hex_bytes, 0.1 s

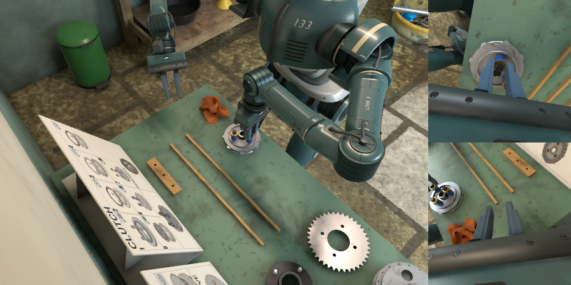R -121 768 726, 18 65 -74, -97 1 -23, 22. L 109 825 629, -1 100 0, -68 -1 -73, 19. Base. Camera 889, 0 81 58, 100 0 0

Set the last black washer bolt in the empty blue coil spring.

800800800800800800CCC8008017F67FE805546D3F800800800
